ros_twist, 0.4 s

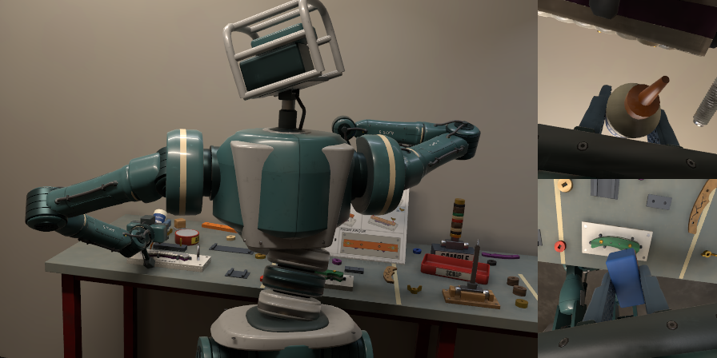R 292 -210 1027, 1 0 -100, 1 -100 0, 30. L 538 267 899, 94 -35 -1, 35 94 -1, 39. Base. Camera -1063 243 1388, 96 -18 -21, -18 -98 5

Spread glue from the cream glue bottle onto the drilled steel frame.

right_twist: {linear: {x: 0.000, y: 0.000, z: 0.000}, angular: {x: 0.00, y: 0.00, z: 0.00}}
right_gripper: {position: 0.021}
left_twist: {linear: {x: 0.000, y: -0.002, z: 0.060}, angular: {x: -0.02, y: 0.02, z: 0.00}}
left_gripper: {position: 0.036}
cmd_vel: {linear: {x: 0.000, y: 0.000}, angular: {z: 0.000}}
